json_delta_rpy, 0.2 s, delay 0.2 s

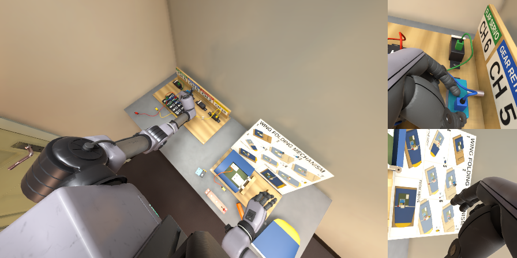R 343 -266 205, 60 -62 -51, 78 60 17, 96, tips 15 -12 123, 26 105 124, 5 106 125, -16 106 122, -40 102 103. L 595 495 54, 71 7 -70, 28 -94 19, 13, tips 15 -27 124, 22 -66 125, 5 -44 73, -11 -41 65, -27 -38 58. Base. Head 46 69. Camera 199 40 873, 25 26 -93, 72 -70 0

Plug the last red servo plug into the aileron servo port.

{"left": {"position": {"x": -1.3, "y": -0.1, "z": 1.4}, "grip": 0.16}}
